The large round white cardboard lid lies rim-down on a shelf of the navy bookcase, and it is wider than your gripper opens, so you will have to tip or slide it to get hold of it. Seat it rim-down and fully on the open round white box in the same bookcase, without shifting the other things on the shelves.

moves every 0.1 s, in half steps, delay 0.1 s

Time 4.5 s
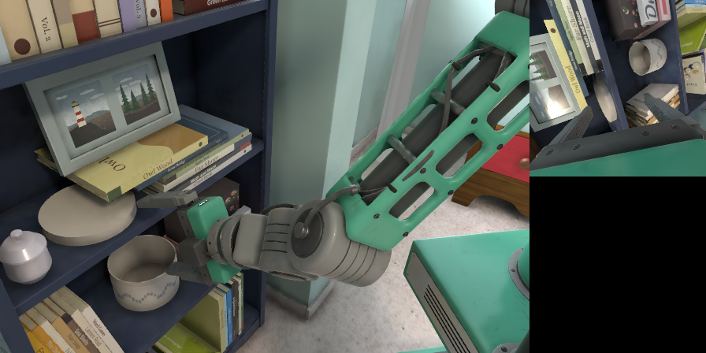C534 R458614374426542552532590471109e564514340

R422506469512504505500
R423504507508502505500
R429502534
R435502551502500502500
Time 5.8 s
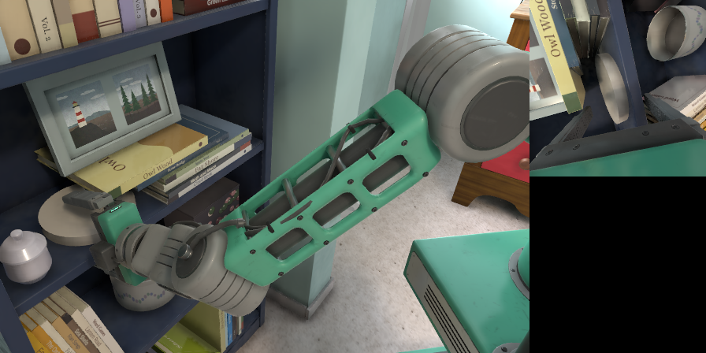C534 R429615381427535559527594478109e545534340

R511500515
R518500524
R522498528
R523498532
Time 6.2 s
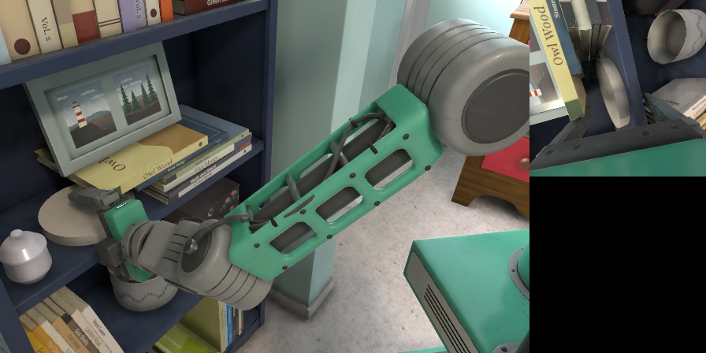C534 R431615384427535559527594478109e546533341

R525500534
R525500534
R525500536
R525500536
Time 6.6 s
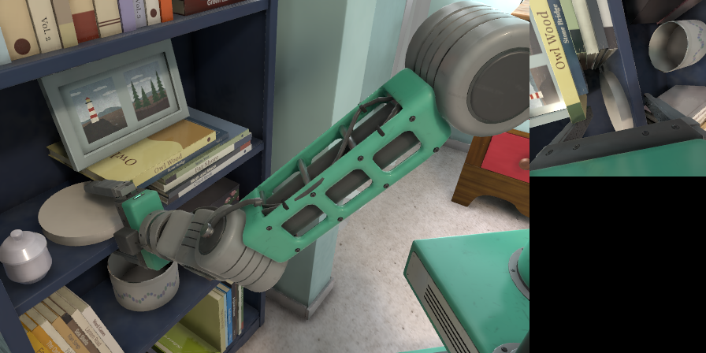C534 R435615389426534558527594479109e548530344

R523500534
R523500534
R525500536
R527500536
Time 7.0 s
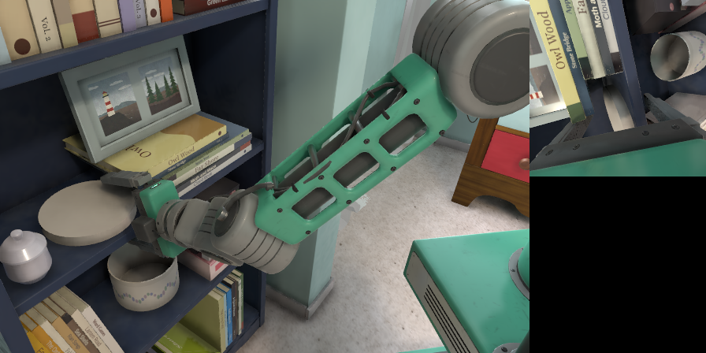C534 R440615396426534558527594479109e550527347

R525500536
R525500534
R525500536
R523502532
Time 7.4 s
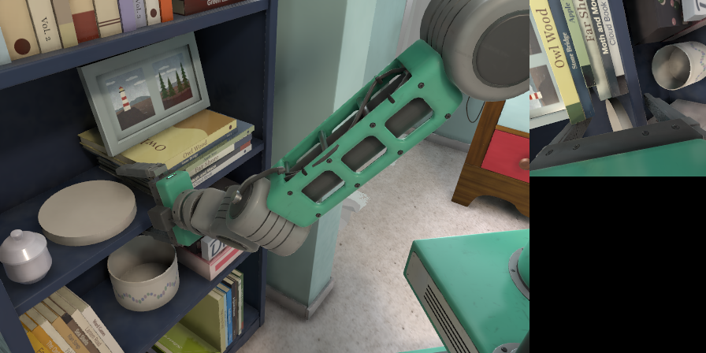C534 R444615402426534558527594479109e552524351

R516502525
R511500515
hold
hold
